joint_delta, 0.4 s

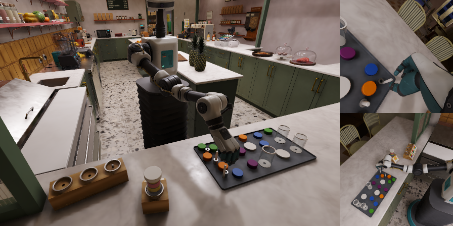R joints 63 -11 35 -9 -61 7, 729 -113 100, 0 0 -100, 100 5 0, 9, tips 15 29 125, 15 64 125, 7 43 74, -10 40 66, -21 39 60. Torso joints 429. Base. Camera 1051 -531 580, -77 42 -48, 49 87 -2

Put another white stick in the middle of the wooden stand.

R500503451499550506499t500501500i500500500m500500500r500500500l500500500 B500500500
